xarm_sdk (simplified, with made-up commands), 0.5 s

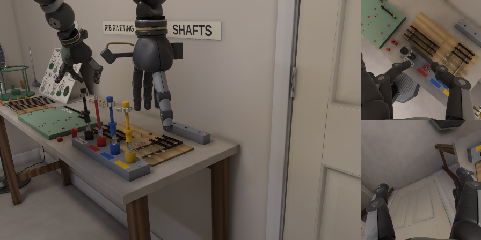R 483 -374 274, 0 0 -100, 0 100 0, 126, tips 0 -75 145, 23 74 147, 0 74 147, -23 74 147. L 389 126 261, 25 46 -85, 84 -53 -4, 37, tips 0 28 145, 23 -102 129, 0 -27 147, -23 -99 133. Base. Camera 325 -989 465, 30 90 -32, 94 -33 -4
right.set_servo_cartesian([482.8, -374.4, 273.8, 179.9, -0.1, 180.0])
right.set_gripper_position(850)
right.move_thumb(0.0, -75.3, 145.1)
right.move_index(23.0, 73.6, 146.7)
right.move_middle(0.0, 73.6, 146.7)
right.move_ring(-23.0, 73.6, 146.7)
left.set_servo_cartesian([388.7, 126.4, 260.6, -177.5, -31.2, 56.4])
left.set_gripper_position(252)
left.move_thumb(0.0, 28.2, 145.2)
left.move_index(23.0, -102.3, 129.1)
left.move_middle(0.0, -26.9, 146.8)
left.move_ring(-23.0, -98.7, 132.6)
base.move(0.0, 0.0, 0.0)

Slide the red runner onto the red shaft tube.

right.set_servo_cartesian([483.2, -372.9, 273.9, 180.0, -0.1, 180.0])
left.set_servo_cartesian([349.8, 219.5, 247.8, -178.4, -25.5, 63.5])
left.set_gripper_position(256)
left.move_thumb(0.0, 28.1, 145.0)
left.move_index(23.0, -102.5, 128.9)
left.move_middle(0.0, -27.3, 146.8)
left.move_ring(-23.0, -101.6, 129.4)
base.move(0.2, 0.1, 0.0)
